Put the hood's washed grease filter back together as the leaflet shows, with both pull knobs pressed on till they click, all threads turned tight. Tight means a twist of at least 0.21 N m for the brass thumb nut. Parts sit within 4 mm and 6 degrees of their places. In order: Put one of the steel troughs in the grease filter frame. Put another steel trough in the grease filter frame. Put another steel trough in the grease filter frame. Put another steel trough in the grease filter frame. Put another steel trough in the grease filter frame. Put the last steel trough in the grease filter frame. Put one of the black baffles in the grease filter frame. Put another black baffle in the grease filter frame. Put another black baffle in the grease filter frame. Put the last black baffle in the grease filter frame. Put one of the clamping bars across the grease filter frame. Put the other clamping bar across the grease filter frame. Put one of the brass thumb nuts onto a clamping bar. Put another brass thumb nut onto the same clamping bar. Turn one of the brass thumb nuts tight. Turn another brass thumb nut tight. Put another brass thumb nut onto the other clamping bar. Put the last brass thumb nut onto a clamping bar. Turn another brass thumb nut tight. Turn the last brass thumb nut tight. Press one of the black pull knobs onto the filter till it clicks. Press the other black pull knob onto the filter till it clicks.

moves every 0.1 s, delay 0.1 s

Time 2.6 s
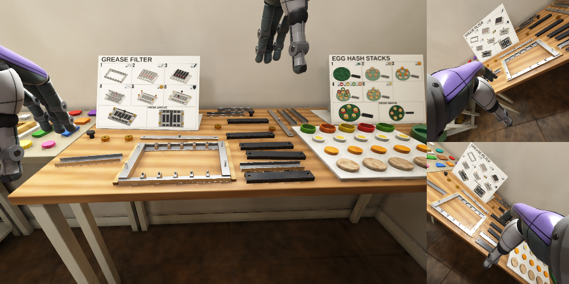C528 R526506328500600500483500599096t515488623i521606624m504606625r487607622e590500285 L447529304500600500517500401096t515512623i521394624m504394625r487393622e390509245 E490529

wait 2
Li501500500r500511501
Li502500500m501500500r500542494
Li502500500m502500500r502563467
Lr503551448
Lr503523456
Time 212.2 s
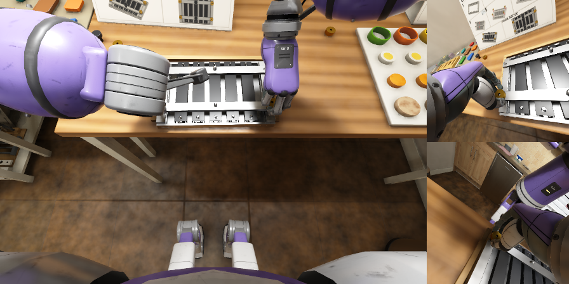C568 R536594313500600500506500400019t515530624i524563625m506565625r490540564e588524299 L470594312500600500548500412020t515472624i524437625m506436625r490460564e407539292 E500569

R500500499500506500500r500500497 L500500500500506500500i498511496m500510496r500500497
R500500499500521500500 L500500501500521500500e483487489
R500500499500536500500r500500497 L500500500500536500500r500500497
R500500499500546500500e531501479 L501500500500546500500t502477492r500499497
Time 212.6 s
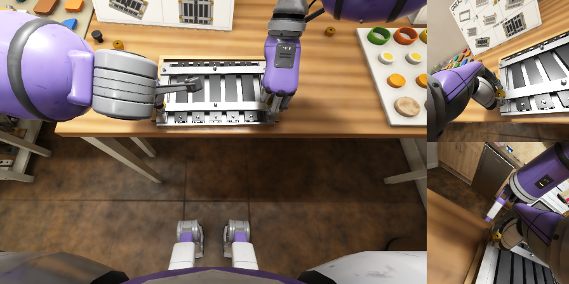C568 R536595313500600500485500401019t515530624i523562625m506564625r490541560e590524298 L470595312500600500528500404019t516471624i523437625m506437625r490460561e404537290 E500569

R501500499500551500500r500501497 L501500499500551500500
R501500500500551500500e535498469 L501500499500552499500e467480461
R501500500500550501500 L501500499499551499500r500499498
R501500500501545501500r500501498 L501500498499545499500e487480481
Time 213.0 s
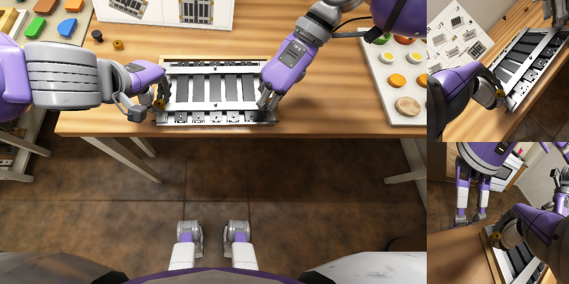C568 R537594312501600500420500439018t515530624i523562625m506565625r490541557e604524287 L470594312499600500454499411019t515471624i523437625m506437625r490459558e389529275 E500569

R501500500500539500500 L501500498500540499500
R501500500500536500500 L501500498500536499500t502478493r499499499e502481502
R501500500501534500500 L501500498500534499500
R502500500501531500500e511493483 L501500499500532500500e506491509
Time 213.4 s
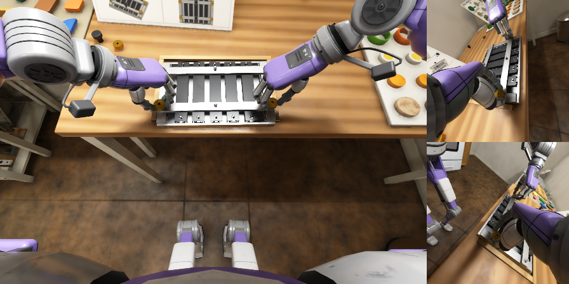C568 R537594312500600499400500495018t515531624i523563625m506565625r490542556e615523275 L470595311500600500412500452019t514471624i523437625m506436625r490457556e386520271 E500569

R502501499500531500500 L501500499500531500500e506507509
R501501499500533500500 L501500498500533500500e506518509
R501501499500533499500e507505488 L501500498500534500500
R501501499500534499500 L501500498499535500500
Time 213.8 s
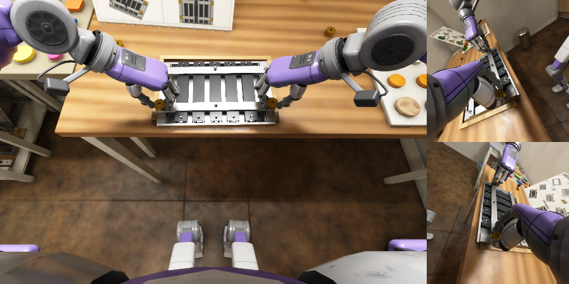C568 R536594312500600499409500542018t515531624i523563625m506565626r490542556e619521268 L470595311500600501400500499019t515471624i523437625m506437625r489457556e388521274 E500569

R501501499500535499500 L501500497499536500500
R501501499500538499500 L500500497500538500500
R501501499501543499500t504521492m499487494r500501500 L500500497500543501500
R501501500501548499500e484515526 L500500497500548501500e531502531
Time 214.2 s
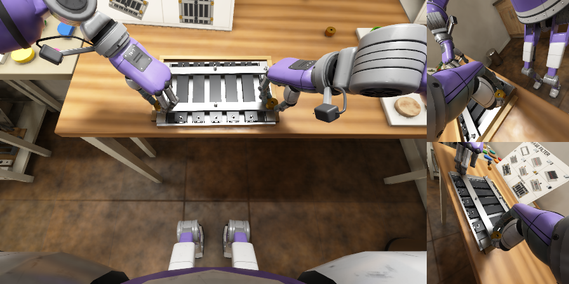C568 R536594311500600499445501584018t515531624i523563625m506566626r490542556e619526266 L470595311501600500415500552019t514471624i523438625m506437625r489457556e394525282 E500569

R501501501500551499500 L499500498500551501500
R501500501500553499500e463519545 L499500499500553501500e537499530
R500500500501551499500 L499500499499551501500
R500500500501544499500e461517535 L499500499500545501500e531494520
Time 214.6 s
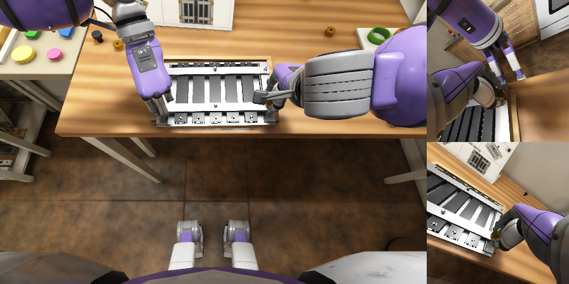C568 R536594312499600499518501598018t517531624i523563625m506564625r490543556e609533281 L470594311501600500474500597019t515472624i523438625m506437625r489457556e408526295 E500569

R500500500500532499500e471507524 L499500499500532502500
R501500500500515499500 L499500499500515502500
hold
R501499499m500489496 L498500499501501501500t500476492i499510497
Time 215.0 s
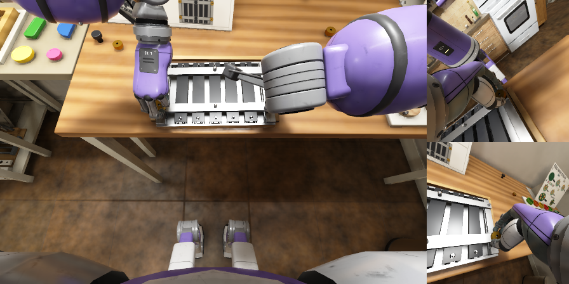C568 R536595312499600500553500585018t515530624i523562625m506565625r490543556e597537291 L470595311501600499512501599019t516472625i523438625m506438625r489457556e417524301 E500569

hold
hold
R501500499t501511497i499495498m500494498 L498500499500500501500t500488497i499505499m500504499
Rt499500500i500499500m499500500 Lt501500500i499500500m500501500
Rt500499500i500501500m500501500 Lt500501500i500499500m500499500
